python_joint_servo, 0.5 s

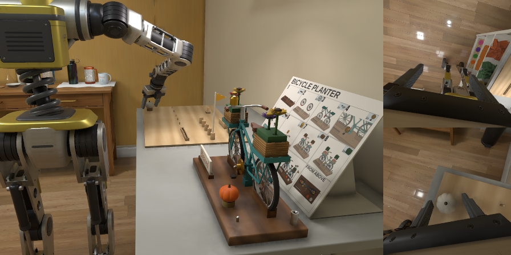R joints 48 57 -70 76 81 -41 -17, 538 -338 39, 43 26 -86, 51 -86 0, 69. L joints 122 53 -96 117 116 -98 65, 355 198 381, 0 0 -100, 0 -100 0, 110. Torso joints 485. Base. Camera -1014 -299 404, 94 -16 -30, -16 -99 1
right.servo_j([0.839, 0.988, -1.216, 1.334, 1.409, -0.707, -0.296])
right.gripper.move(0.069)
left.servo_j([2.125, 0.920, -1.681, 2.038, 2.020, -1.715, 1.135])
left.gripper.move(0.110)
torso.move(0.485)
base.move(0.000, 0.000, 0.000)

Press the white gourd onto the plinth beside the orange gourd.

right.servo_j([0.843, 0.992, -1.217, 1.341, 1.399, -0.715, -0.286])
right.gripper.move(0.034)
